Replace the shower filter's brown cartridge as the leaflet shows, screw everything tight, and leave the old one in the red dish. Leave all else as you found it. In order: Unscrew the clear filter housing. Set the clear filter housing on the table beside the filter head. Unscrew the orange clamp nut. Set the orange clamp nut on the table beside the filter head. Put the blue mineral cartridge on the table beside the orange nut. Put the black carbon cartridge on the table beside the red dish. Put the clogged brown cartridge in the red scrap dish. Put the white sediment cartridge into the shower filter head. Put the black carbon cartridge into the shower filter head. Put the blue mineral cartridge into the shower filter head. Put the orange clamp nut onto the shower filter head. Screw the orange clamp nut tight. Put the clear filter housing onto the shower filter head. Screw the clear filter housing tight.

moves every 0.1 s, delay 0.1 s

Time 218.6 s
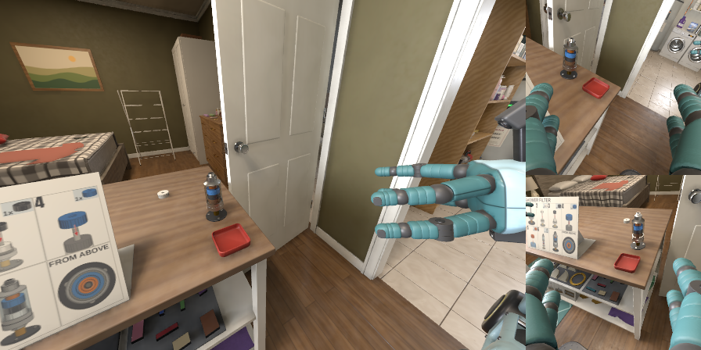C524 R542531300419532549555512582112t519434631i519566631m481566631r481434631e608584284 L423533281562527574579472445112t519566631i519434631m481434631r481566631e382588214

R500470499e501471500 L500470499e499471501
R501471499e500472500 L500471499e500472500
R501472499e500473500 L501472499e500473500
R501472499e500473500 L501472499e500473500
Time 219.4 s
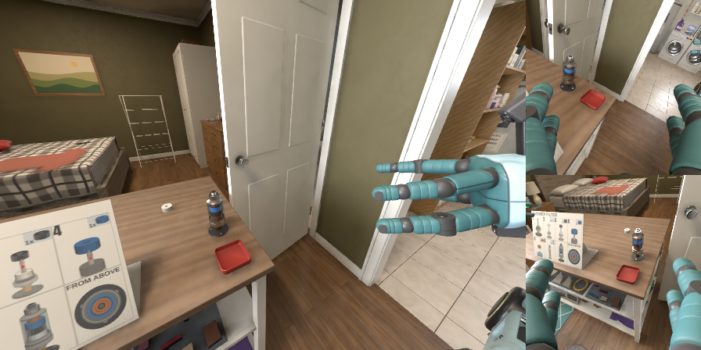C524 R542529300419532549555512582112t519434631i519566631m481566631r481434631e608583284 L423532281562527574579472445112t519566631i519434631m481434631r481566631e381588214

R500474498e500475500 L500474498e500474500
R500474499e500475500 L501474498e500475500
R501473499e500474500 L501473499e500474500
R501473499e500474500 L500473499e500474500
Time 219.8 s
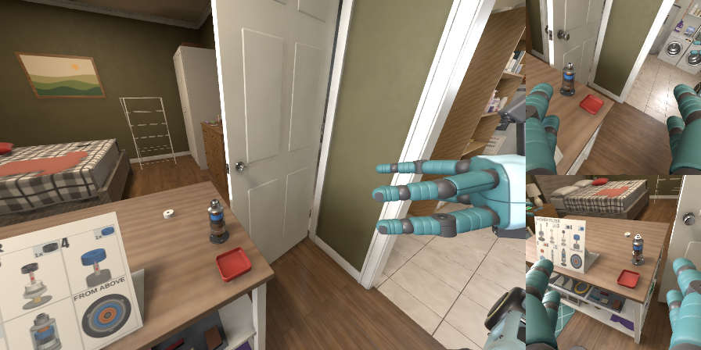C524 R542529300419532549555512582112t519434631i519566631m481566631r481434631e608583284 L423532281562527574579472445112t519566631i519434631m481434631r481566631e381588214

R501474499e500475500 L500474499e500475500
R500475498e500476500 L500475498e500476500
R500474498e500474500 L500474498e500475500
R500474498e500475500 L501474498e500475500
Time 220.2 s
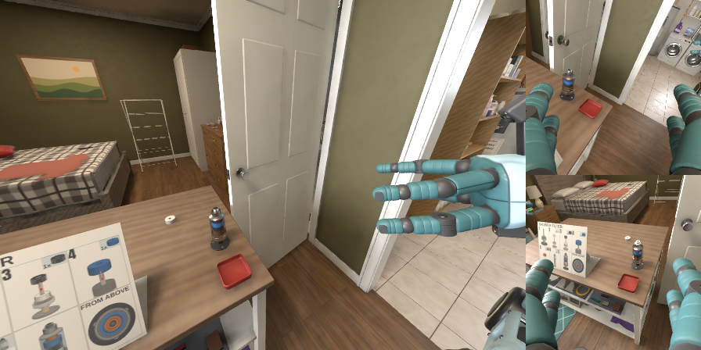C524 R542529300419532549555512582112t519434631i519566631m481566631r481434631e608583284 L423532281562527574579472445112t519566631i519434631m481434631r481566631e381588214

R500474499e500474500 L501474499e500474500
R500475499e499476500 L501475499e500475500
R500475499e499476500 L500475499e500475500
R501475498e499476500 L500475499e501475500
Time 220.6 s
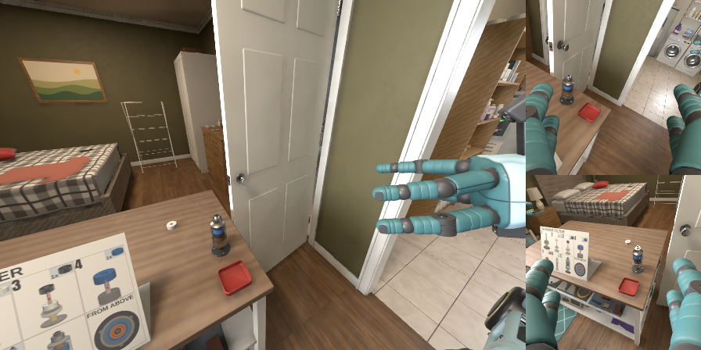C524 R542530300419532549555512582112t519434631i519566631m481566631r481434631e608583284 L423532281562527574579472445112t519566631i519434631m481434631r481566631e381588214

R501473498e500474500 L500473498e500474500
R501473498e500473500 L500473498e500473500
R500473499e500474500 L500473499e500474500
R500473499e500473500 L500473499e500473500
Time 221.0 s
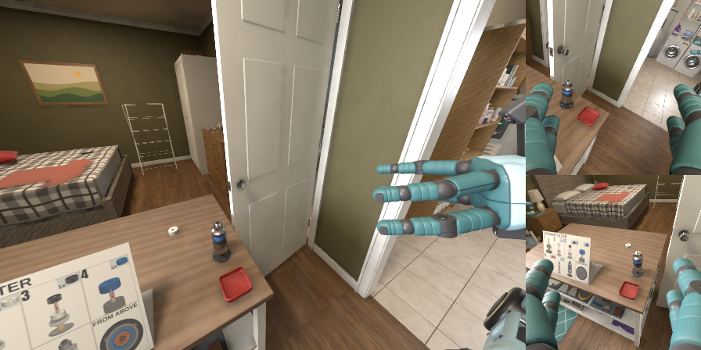C524 R542530300419532549555512582112t519434631i519566631m481566631r481434631e608583284 L423532281562527574579472445112t519566631i519434631m481434631r481566631e381588214

R500473499e500473500 L500473499e500473500
R500473499e500474500 L501474498e500474500
R500476498e499477499 L501476498e501477499
R501480498e497481499 L501480498e503480499
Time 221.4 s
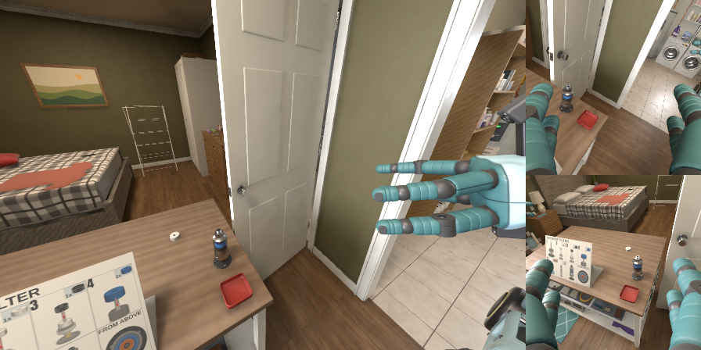C524 R542530300419532549555512582112t519434631i519566631m481566631r481434631e608583284 L423532281562527574579472445112t519566631i519434631m481434631r481566631e382588214

R501485498e498486499 L500484499e502485499
R500489499e499490500 L500489499e501490499
hold
R500497499
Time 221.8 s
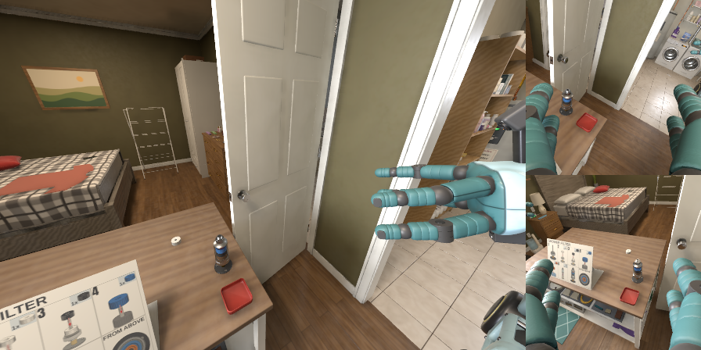C524 R542531300419532549555512582112t519434631i519566631m481566631r481434631e608586284 L423534281562527574579472445112t519566631i519434631m481434631r481566631e382591214

hold
hold
hold
B499497504
B498492510
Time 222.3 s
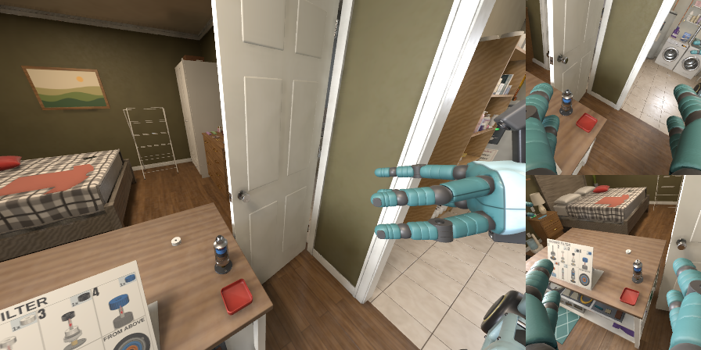C524 R542531300419532549555512582112t519434631i519566631m481566631r481434631e608586284 L423534281562527574579472445112t519566631i519434631m481434631r481566631e382590213

B498486517
B497480524
B496474531
B495469537
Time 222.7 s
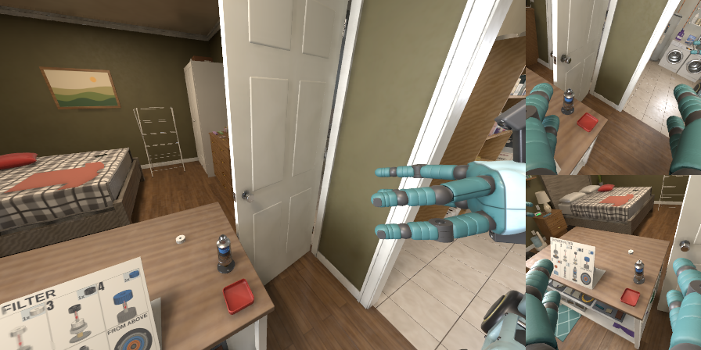C524 R542531300419533550555512582112t519434631i519566631m481566631r481434631e609586286 L424534281562527574578472445112t519566631i519434631m481434631r481566631e384590213

B495465543
B495460549
B494456554
B493452559
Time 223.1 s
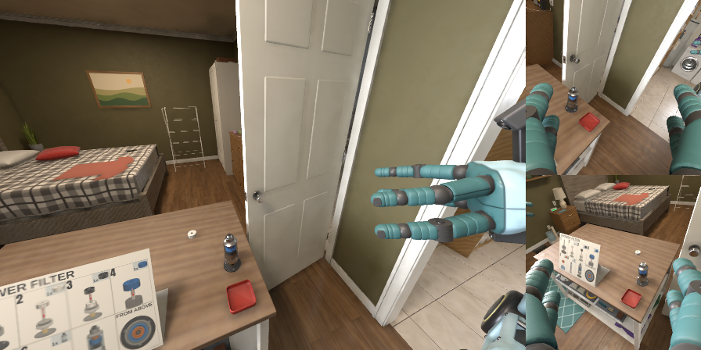C524 R542531300419532550555512582112t519434631i519566631m481566631r481434631e609586287 L423534281562527574578472445112t519566631i519434631m481434631r481566631e385590212

B493448564
B493444568
B493441571
B493438575
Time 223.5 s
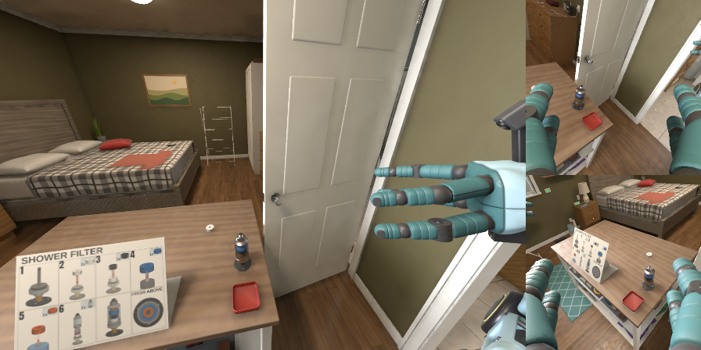C524 R542531300419532550555512582112t519434631i519566631m481566631r481434631e609586288 L423534281562526574579472445112t519566631i519434631m481434631r481566631e386590212

B493436578
B492435579
B492434581
B493433582
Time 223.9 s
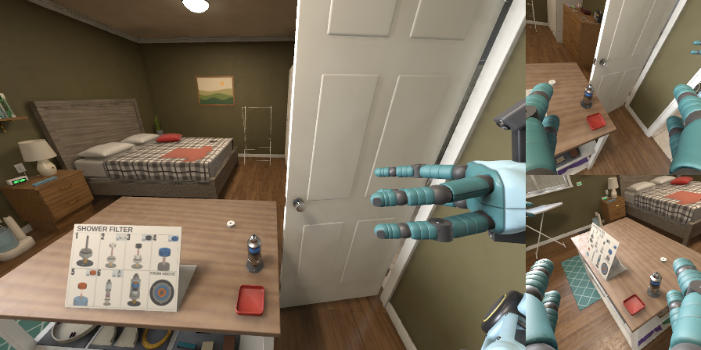C524 R542531300419532549555512582112t519434631i519566631m481566631r481434631e609586288 L423534281562527574579472445112t519566631i519434631m481434631r481566631e386590211

B493432582
B492432582
B492433581
B493435580
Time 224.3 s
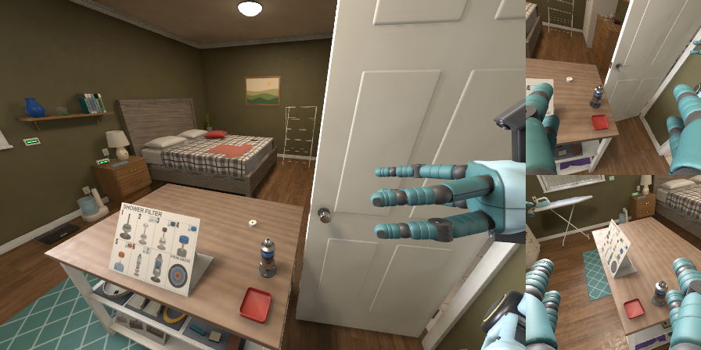C524 R542531300419532549555512582112t519434631i519566631m481566631r481434631e609586288 L423534281562527574579473445112t519566631i519434631m481434631r481566631e385590211

B493436578
B493438575
B493441572
B493444569
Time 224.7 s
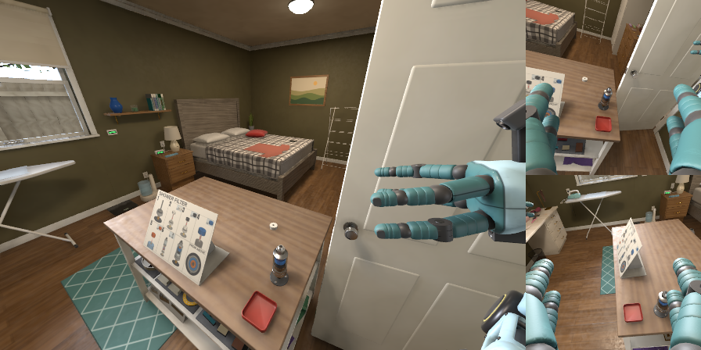C524 R542531300419532549555512582112t519434631i519566631m481566631r481434631e608586288 L423534281562527574579473445112t519566631i519434631m481434631r481566631e385590211

B493447565
B493451560
B494455555
B495459549
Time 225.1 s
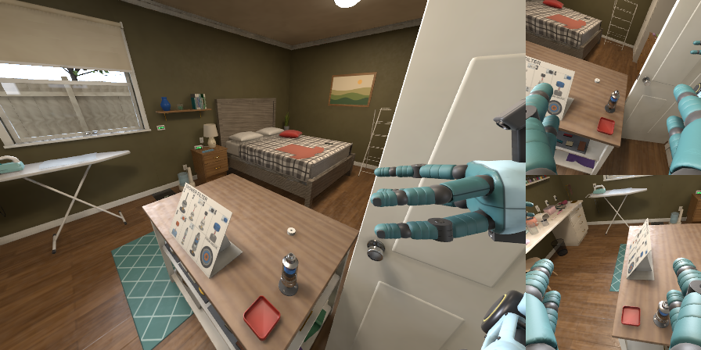C524 R542531300419532549555512582112t519434631i519566631m481566631r481434631e608586287 L423534281562527574579473445112t519566631i519434631m481434631r481566631e384590212

B495464544
B495469538
B496474532
B497480525
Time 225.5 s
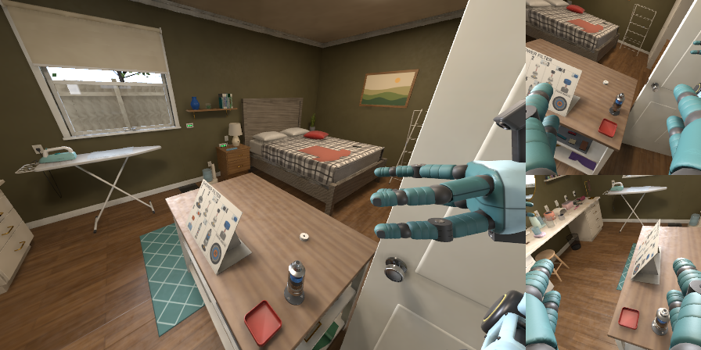C524 R542531300419532549555512582112t519434631i519566631m481566631r481434631e608586285 L423534281562527574579473445112t519566631i519434631m481434631r481566631e383590212

B497485518
B498490512
hold
hold
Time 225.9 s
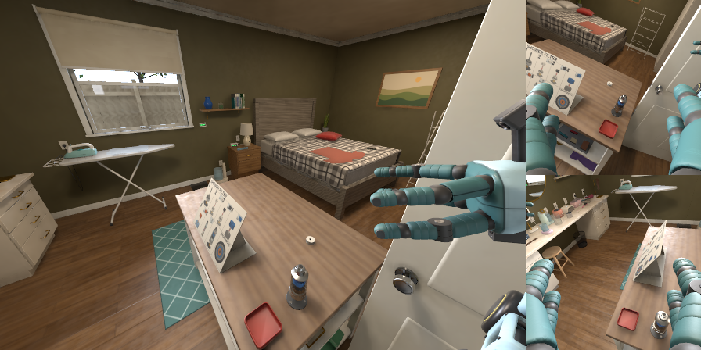C524 R542531300419532549555512582112t519434631i519566631m481566631r481434631e607586284 L423534281562527574579473445112t519566631i519434631m481434631r481566631e381590214

hold
hold
hold
hold
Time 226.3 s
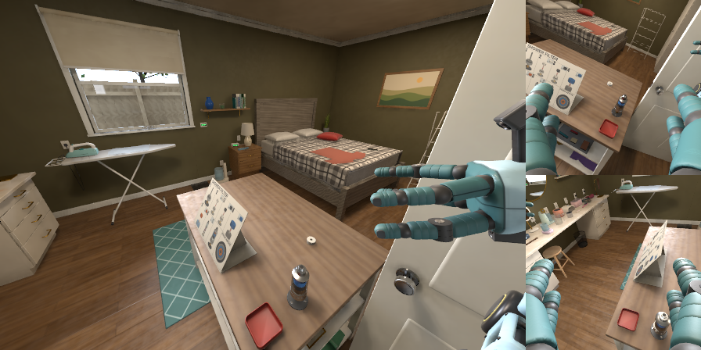C524 R542531300419532549555512582112t519434631i519566631m481566631r481434631e608586284 L423534281562527574579472445112t519566631i519434631m481434631r481566631e382590214

hold
hold
hold
hold
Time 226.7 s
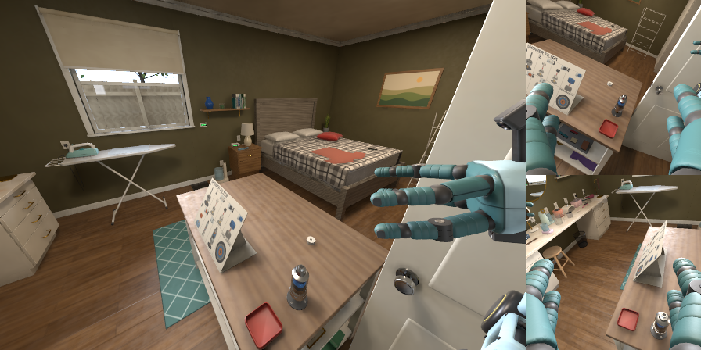C524 R542531300419532549555512582112t519434631i519566631m481566631r481434631e608586284 L423534281562527574579472445112t519566631i519434631m481434631r481566631e382590214

hold
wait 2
R500500502499500500500
R500501507496500501500e498500503
R500503514492501501500e497501506
